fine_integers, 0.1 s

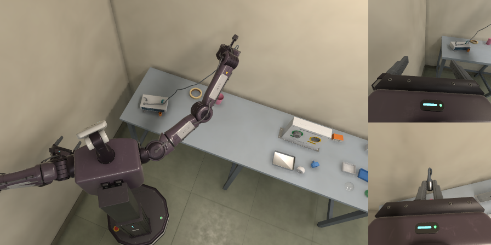R 551 -772 623, 58 -56 -59, -69 -72 0, 15. L 356 267 252, 86 -45 -26, -47 -88 -1, 110. Base. Camera -440 -202 1735, 46 -14 -88, -23 -97 4
55060,-77170,62300,23494,-9503,11941,1537,35637,26663,25181,22169,-5628,17124,11000,0,0,0

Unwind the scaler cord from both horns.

52100,-80771,59474,23655,-9426,11807,0,35634,26646,25186,22167,-5612,17122,11000,0,0,1
